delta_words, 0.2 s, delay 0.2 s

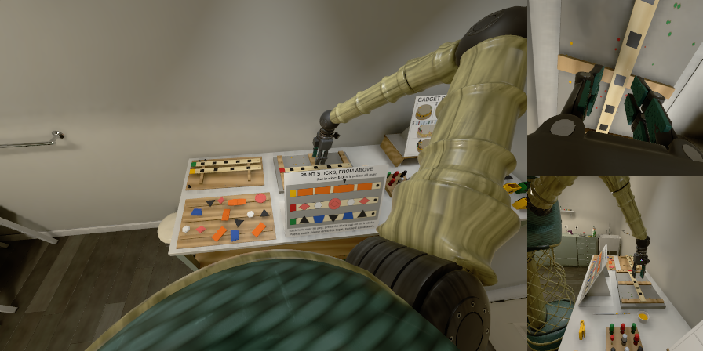R 284 714 715, 0 100 0, 9 0 -100, 44. Base. Head -27 50. Camera 819, -1 77 64, 100 1 0

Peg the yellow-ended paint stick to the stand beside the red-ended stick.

R left 116 up 24 near 1 cw 1 B500500500
